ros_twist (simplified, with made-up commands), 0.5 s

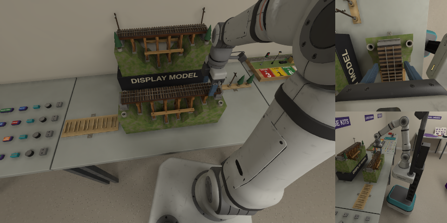R 453 62 209, 0 0 -100, -95 -31 0, 70. Base. Head 10 57. Camera -7 162 672, 54 10 -84, 17 -98 0

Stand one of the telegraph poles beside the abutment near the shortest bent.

twist: {linear: {x: 0.037, y: -0.019, z: 0.065}, angular: {x: 0.00, y: 0.00, z: 0.28}}
gripper: {position: 0.030}
cmd_vel: {linear: {x: 0.000, y: 0.000}, angular: {z: 0.000}}
head: {pan: 0.00, tilt: 0.00}
